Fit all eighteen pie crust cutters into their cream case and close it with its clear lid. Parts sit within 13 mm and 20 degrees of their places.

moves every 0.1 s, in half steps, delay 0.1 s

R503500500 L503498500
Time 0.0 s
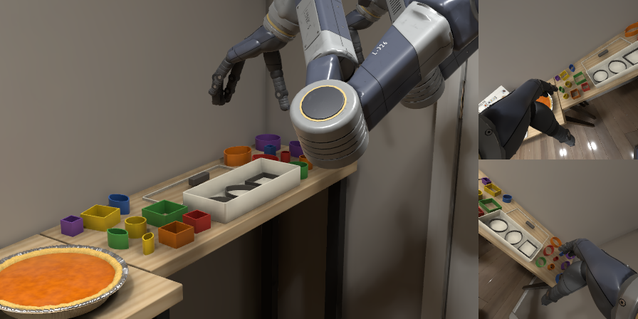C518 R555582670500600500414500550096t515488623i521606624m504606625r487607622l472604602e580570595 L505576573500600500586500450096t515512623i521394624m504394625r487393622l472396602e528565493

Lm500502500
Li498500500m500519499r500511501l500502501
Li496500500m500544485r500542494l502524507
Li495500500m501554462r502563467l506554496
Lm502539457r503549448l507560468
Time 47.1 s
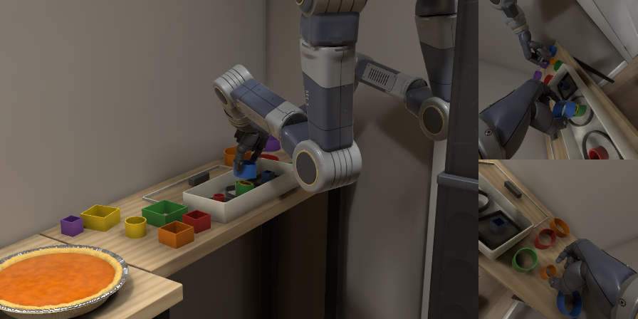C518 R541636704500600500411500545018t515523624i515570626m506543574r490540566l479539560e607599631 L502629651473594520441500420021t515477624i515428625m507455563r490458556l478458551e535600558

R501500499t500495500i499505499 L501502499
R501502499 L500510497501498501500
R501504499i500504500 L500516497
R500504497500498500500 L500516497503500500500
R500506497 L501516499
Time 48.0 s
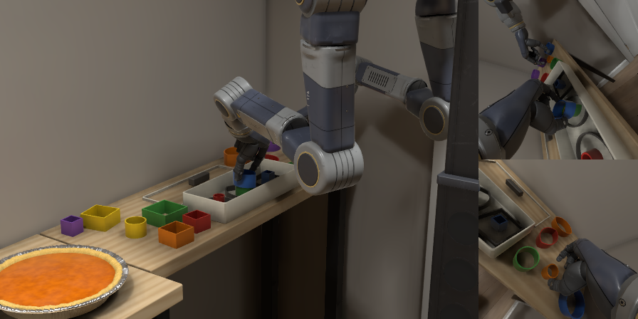C518 R541639704500600500410500544026t515519624i515575626m506543574r490540566l479539560e607599631 L502636651472594522441501419021t515477624i515428625m507455563r490458556l478458551e536600556

R501516499e510500504 L500524497500498500500
R500510497e503500500 L501518499
L501512499
hold
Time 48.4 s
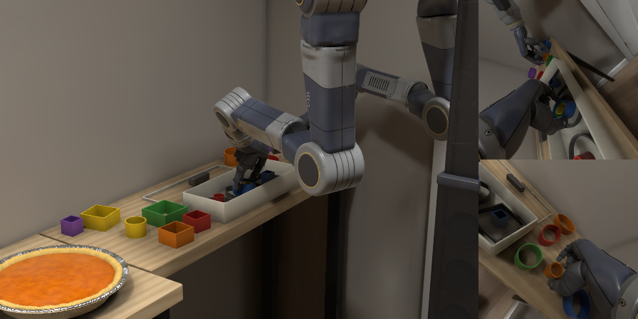C518 R541643704500600500410500544026t515519624i515575626m506543574r490540566l479539560e608599632 L502641652472594521442501419021t515477624i515428625m507455563r490458556l478458551e536600556

L500502497
hold
hold
hold
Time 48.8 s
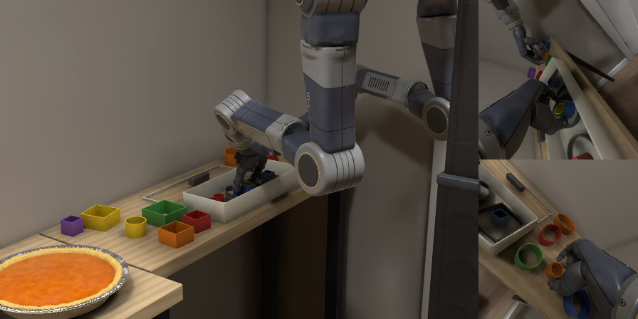C518 R541643704500600500410500544026t515519624i515575626m506543574r490540566l479539560e608599632 L502642652472594521442501419021t515477624i515428625m507455563r490458556l478458551e536600555

Rt501506500i500494500 Lt501495499i501505499
Lt500501500i500501500
Rt500506500i499494500 Lt500502500i500499500
Rt500505500i500494500 Lt500502500i500497500
Rt500502499i500496499 Lt500503500i500496500
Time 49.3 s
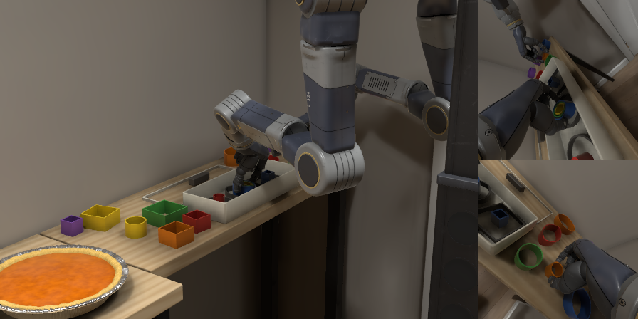C518 R541643704500600500410500544018t515524625i515571626m506543574r490540566l479539560e608599632 L502642652472594521442501419023t515479624i515427626m507455563r490458556l478458551e536600555

Rt500506498i501492498m500500498r500500498l500500498 Lt500505500i500495500m500501503r500501502l500501501
Rt501510497i502490497m500500497r500500497l501500497 L501498499t500505500m500501506r501503503l501503503
Rm500500497 Lr500501506l500501503
Rt501511498i501490498m500500497r500500497l501501497 Lm499500506r500501504l500500504
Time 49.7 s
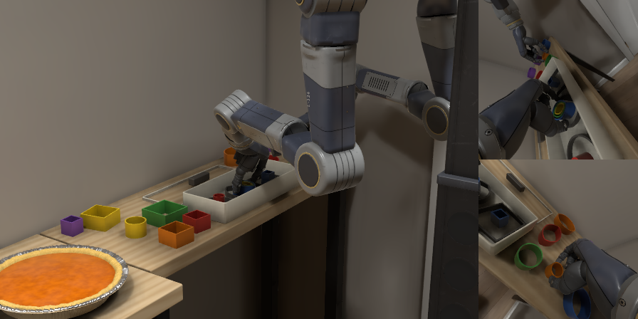C518 R541643704500600500410500544017t515524624i515568625m506543572r490540564l479539558e608599632 L502642652472594521442501419030t515484624i515422626m507456566r490459558l478459552e536600555

Rm500500497r500500497 Lm499500506r500500503l501501505
R501486499m500500497l500500498 L501488499r500500502l501500503
R501466499i501489497m500500497r500500497l500500498 L500468497r500500502l500500502
R500446497t501511498m500500497l500500498 L497456494r500500502l500500502
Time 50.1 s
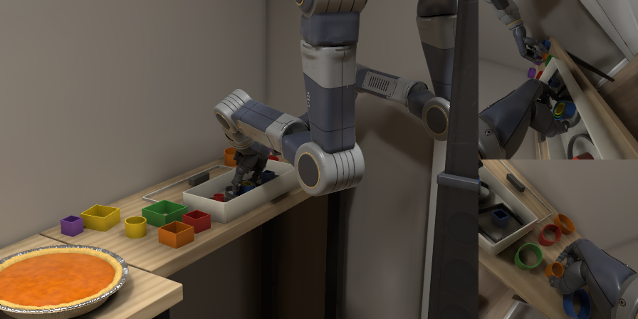C518 R541642704500600500410500544016t515525624i515569626m506543569r491540561l479540555e608599632 L502641652472594521442501419031t515485624i515422626m506456573r490460563l479460557e536600556

R499434496m500500497r499501497l500501498 L494456491499496499500r500500502
R490442482500498500500m500500497l500501498 L476466479496488496500r500500502
R478466457500492500500 L451484459494480491500
R464486432500488500500 L432496443494474489500
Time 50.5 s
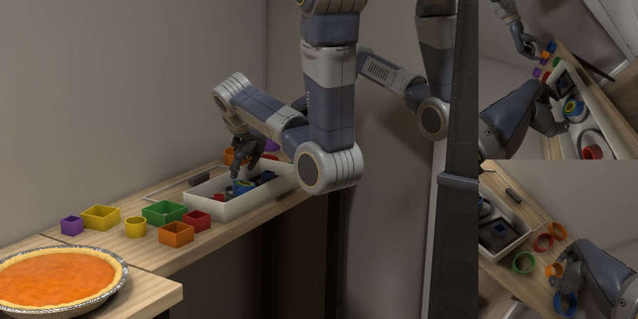C518 R540630703499600500410500544016t515525624i515568625m506543565r490541557l479541552e606599632 L499632649473594519445501416031t515485624i515421626m506456574r490460565l478461559e536600557

R452496415500488500500m500501499r500502499l500501499 L423498433493472487500
R447498406500488500500 L420498430494472489500
R444500406500488500500 L420498430494472489500
R441500409500488500500 L420500430494472489500
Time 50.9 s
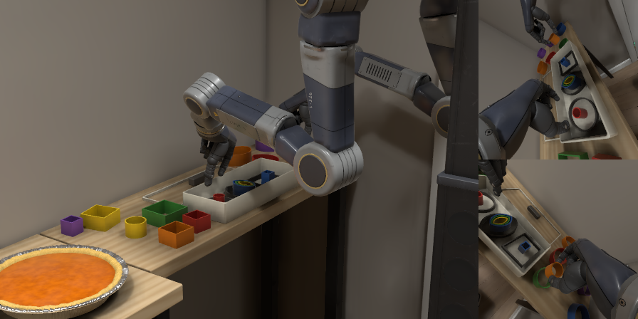C518 R530628686500600500406500535017t515525624i515568625m506544563r490542556l478542551e614598632 L483632635479597510463502407031t515485624i515421626m506456574r490460566l478460559e536600557

R440500411500486500500 L418500432494474489500e486496540
R437498411499486501500 L418498432496474487500
R434498413499488501500 L420498430497472486500
R434500416500488500500 L420500430496472487500
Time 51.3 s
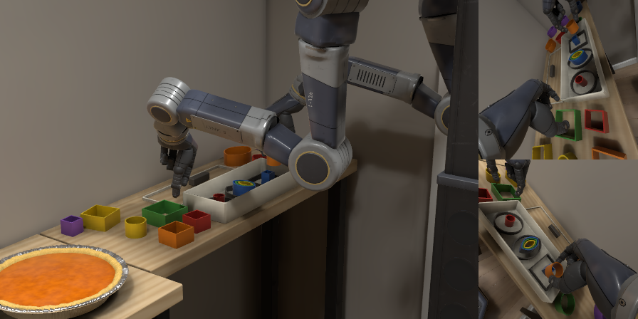C518 R517628666500600500403500526017t515525624i515568625m506544563r490542556l478542551e613598636 L466632620487599503483501401031t515485624i515421626m506456574r490460566l478460559e532599564

R433500418500488500500 L425500436496472487500
R430498420499488501500 L438502446497474489500
R428498422499486501500 L455510460500480492500
R434498427500486500500 L473516476500486494500
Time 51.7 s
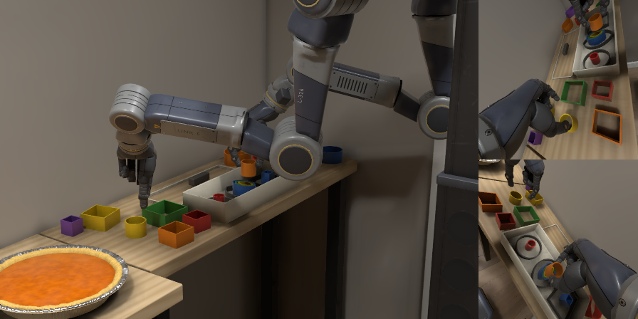C518 R502628648500600500401500517017t515525624i515568625m506544563r490542556l478542551e602600638 L450632606497600500504500400031t515485624i515421626m506456574r490460566l478460559e523597572

R444500437500488500500 L490520490
R459502456499490501500 L500514497500498500500
R476504473 L504506499
R490502487500498503500
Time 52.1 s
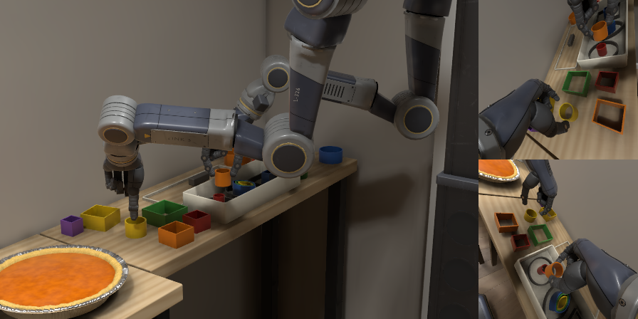C518 R489629634500600500400500508017t515525624i515568625m506544563r490542556l478542551e589599638 L446636602500600500510500401031t515485624i515421626m506456574r490460566l478460559e520596573

R499500496501498501500
hold
hold
hold
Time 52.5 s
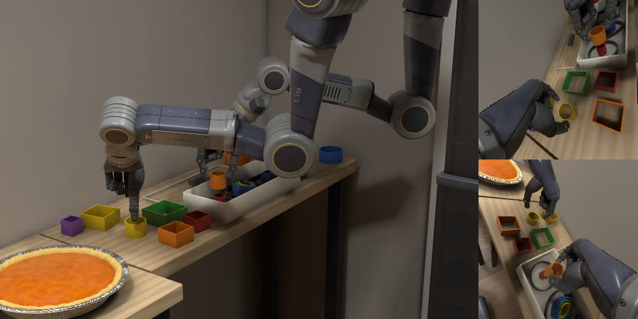C518 R487629632500600500400500507017t515525624i515568625m506544563r490542556l478542551e588599638 L446636602500600500511500401031t515485624i515421626m506456574r490460566l478460559e521596573

hold
L503498503
R504500501
hold
L503498500
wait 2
R503506500 L503500500t500501500i500499500
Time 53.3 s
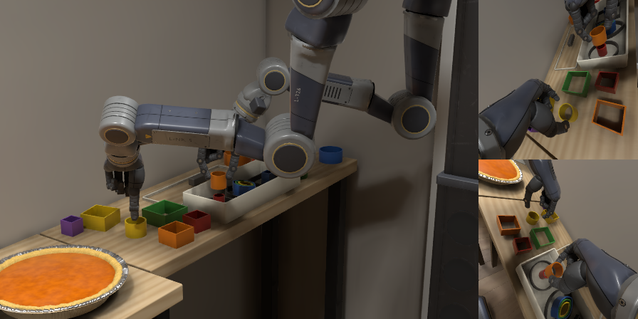C518 R487629633500600500400500507017t515525624i515568625m506544563r490542556l478542551e588599638 L447636603500600500511500401031t515485624i515421626m506456574r490460566l478460559e521596573

R503512500 L503502500
R503516500 L501504499
R503516500 L501506499
R503518500t500512497m500501500 L501506499
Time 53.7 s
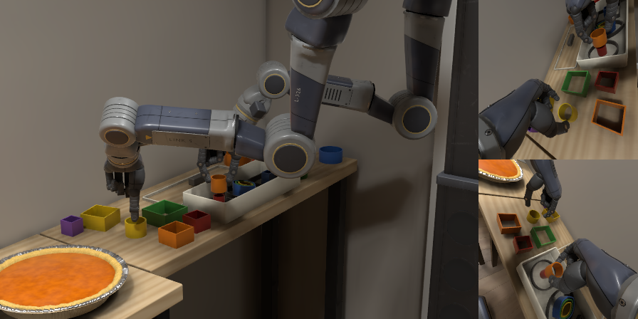C518 R488632633500600500400500507017t515525624i515568625m506544563r490542556l478542551e589599638 L447637603500600500510500401032t515486624i515421625m506456574r490460566l478460559e521596573

R503518500 L503508500
R503522500 L503518500
R501526501 L503524500
R501526501 L501520499
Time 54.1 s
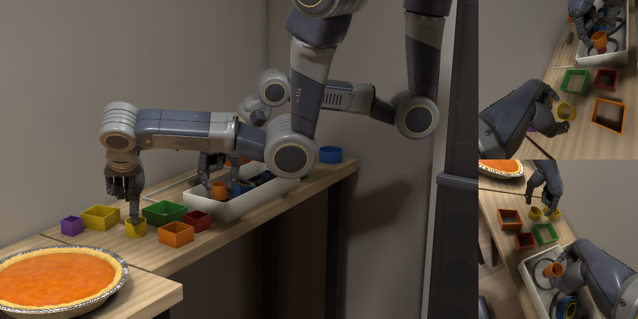C518 R488636633500600500400500507017t515525624i515568625m506545563r490542556l478542551e590599638 L447640603500600500511500401033t515486624i515421625m506456574r490460566l478460559e521596572

R501520499 L501512499
R503514500 L503506500
R501508499
L503498500
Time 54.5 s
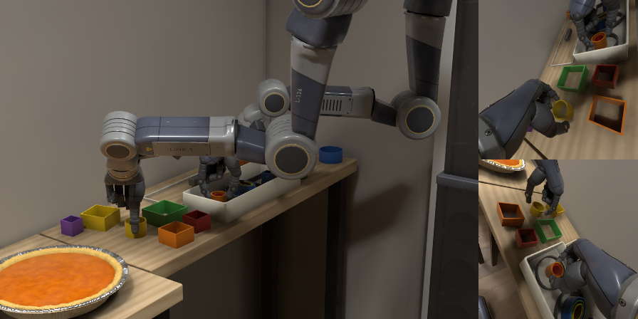C518 R487641633500600500400500507017t515525624i515569625m506545563r490542556l478542551e591600638 L446643603500600500511500401033t515486624i515421625m506456574r490460566l478460559e521596572

hold
hold
Rt500508498i501491498 Lt500496500i500504500
Rt500503500i500497500 Lt500495500i500505500
Rt500499500i500501500 Lt500495500i500505500
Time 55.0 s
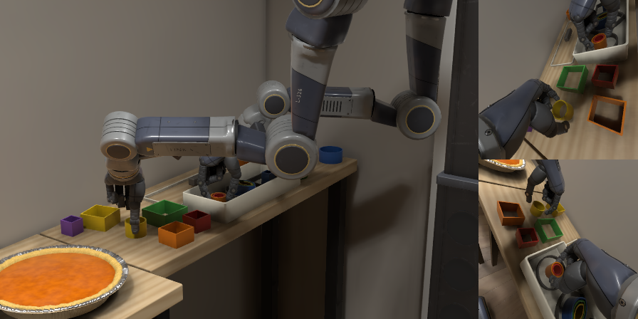C518 R487642633500600500400500507017t514525624i515568625m506545563r490542556l478542551e591600638 L447643603500600500511500401031t515485624i515421626m506456574r490460566l478460559e521596572

Rt500498500i500502500 Lt500496500i500505500
Rt500497500i500503500 Lt500496500i500505500
Rt500496500i500504500 Lt501500500i500502500
Rt500495500i500505500m500499505r500500503l501498502 Lt500496499i500505499r500500499
Rt501496500m500500506r500499504l501497503 Lt501491498i501510498m501500497r500500497l500500497
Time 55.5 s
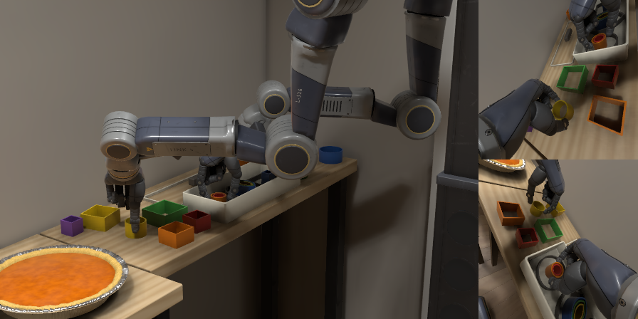C518 R487642633500600500400500507023t514521624i515573625m506545563r490542556l478542551e591600638 L447643603500600500511500401025t515481624i515426626m506456574r490460566l478460559e521596572

Rm500500506r500498507l500499504 Lt500488498i501511498l501500497
Rm500500505l500499503 Lm500500497r500500497
R503496500m500499504r500501503 L503494500t500488498i501512498m500500497r500500497l501499498
R503478500m500499504r500500502l500500502 L503476500m500500497l501500498
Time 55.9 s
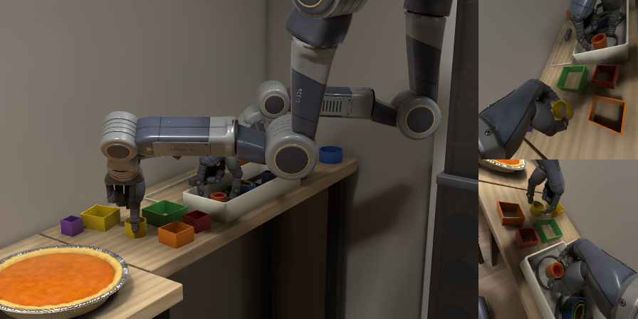C518 R487642633500600500400500507028t515517624i515576625m506545570r490540563l478539555e591600638 L447643603500600500511500401023t515480624i515427625m507456571r490460563l479460557e521596572

R504460501r500500502 L503454500t501488498m500500497r500500497l500500498
R506454506l501500502 L503440500
R513460516l501500502 L508436503m500500497r500499497l500500498
R527476541 L524454510500496500500
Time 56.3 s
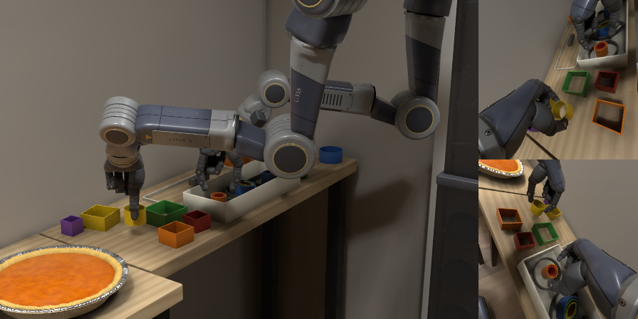C518 R488635633500600500400500507028t515517624i515576625m506544574r490541565l478539557e590599638 L447635603500600500511500401023t515480624i515428626m506456567r490460559l479460554e521596573

R543492567l500500501 L542476520500492500500m500500497l500499498
R555498581l500500501 L559492526500490500500
R560500584 L568496532500490500500m500499498r499499499
R565500585 L568498534500490500500
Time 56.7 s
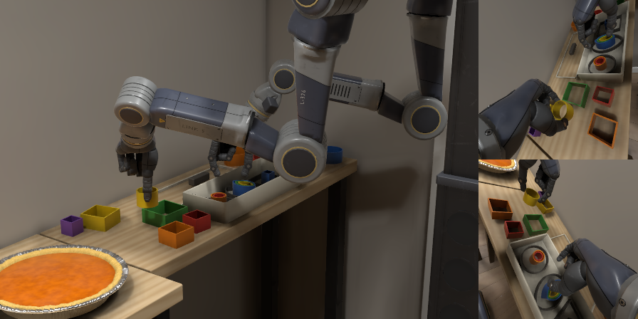C518 R496632646500600500400500507028t515517624i515576625m506544574r490541566l479539559e597600638 L454628607500600500516500401023t515480624i515428626m506456564r490459557l478459552e527598569

R566500584 L565500537500492500500r500499499l500499499
R566500581 L562502537500492500500
R569500578 L559500540501490499500
R575500575 L556500543501490499500
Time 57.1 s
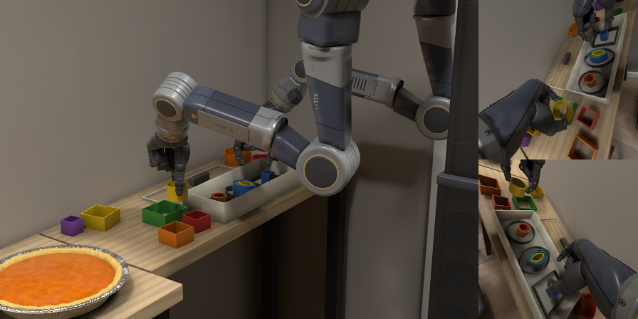C518 R509632665499600500400499507028t515517624i515576625m506544574r490541566l479539559e605599636 L468628615499600500522500402024t515480624i515428626m506455562r490458556l478458551e537600557

R577500573 L555500544500490500500
R576498568 L552498547500490500500
R570500560 L546498547500490500500
R553508546 L541500541500492500500
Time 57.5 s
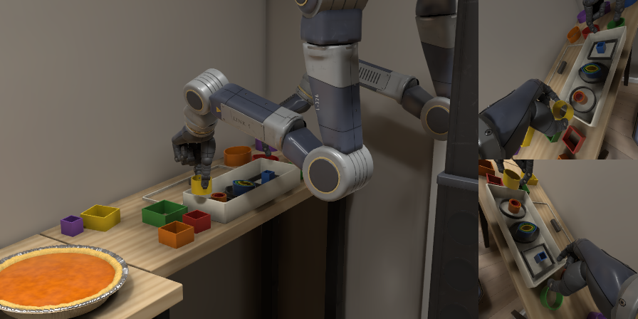C518 R525632681499600500400499507028t515517624i515576625m506544574r490541566l479539559e607599633 L480628625500600500530500405024t515480624i515428626m506455562r490458556l478458551e539599549

R538516530 L532502533501492499500
R521520516 L521504521503494500500
R508520506 L511506511501496501500
R501512499 L506504503
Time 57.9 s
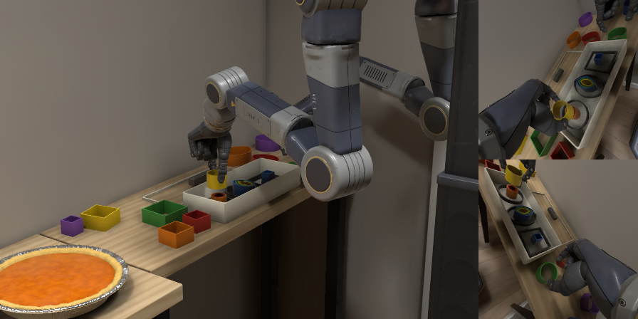C518 R534635689499600500400500506028t515517624i515576625m506544574r490541566l479539559e607599631 L487629633500600500535500406024t515480624i515428626m506455562r490458556l478458551e538599548

hold
hold
hold
hold
hold
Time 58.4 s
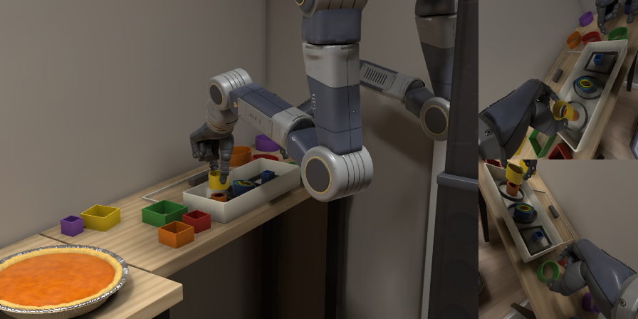C518 R534636689500600500400500506028t515517624i515576625m506544574r490541566l479539559e607599631 L487629633500600500536501407024t515480624i515428626m506455562r490458556l478458551e538599548

R500498497 L500500497
hold
R500498497
hold
L501498499
Rt500496500i500504500 L501500499
R501500499t500492500i500508500 L501506499
R501502499e506500506 L501512499
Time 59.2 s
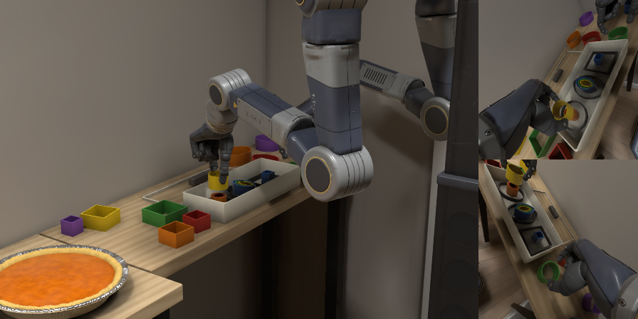C518 R534636689500600500400500506029t515516624i515577625m506544574r490541566l479539559e607599631 L487630633500600500536501407024t515480624i515428626m506455562r490458556l478458551e538599548

R501506499 L500516500
R501506499 L500518500
R501508499 L501516499
R501510499 L501518499
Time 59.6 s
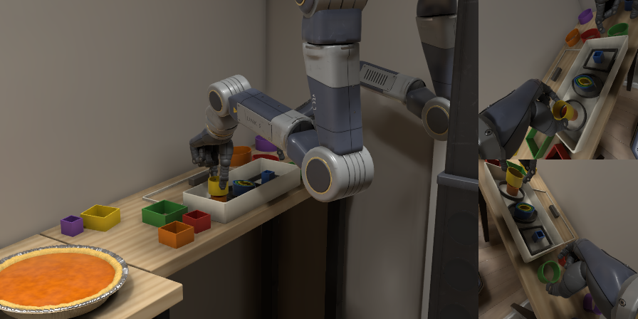C518 R534637689500600500400500506039t515510624i515584625m506544574r490541566l479539559e608599632 L487633634500600500536500407024t515480624i515428626m506455562r490458556l478458551e538599547

R501518499 L501522499
R501524499 L503526497
R501520499 L503526497
R501512499 L501522499
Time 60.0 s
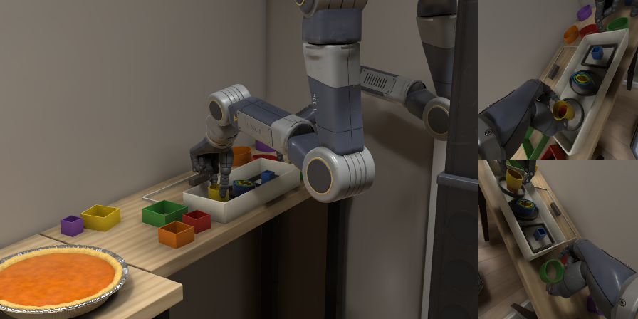C518 R534641689500600500400500506039t515509624i515584625m506544574r490541566l479539559e609598632 L487638633500600500536500407024t515480624i515428626m506455562r490458556l478458551e539599546

R501506499 L501514499
L501508499
hold
hold
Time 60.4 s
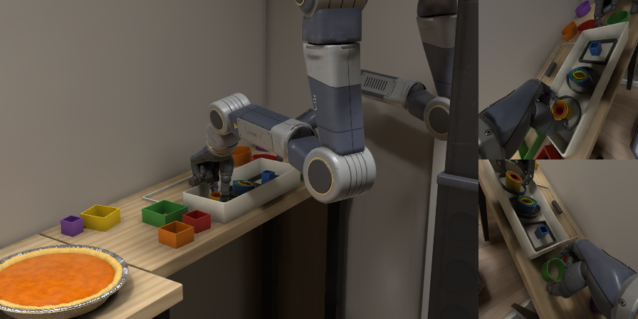C518 R534643689500600500400500506039t515509624i515584625m506544574r490541566l479539559e609598632 L487642633500600500536500407024t515480624i515428626m506455562r490458556l478458551e539599545

Rt500505500i500496500 Lt501491499i501509498r500499500
Rt500506500i500495500 Lt500497500i500503500
Ri500495500 Lt500501500i500499500r500501500
Rt500504500i500495500 Lt500502500i500498500r500501500
Rt500499500i500499500 Lt500503500i500497500
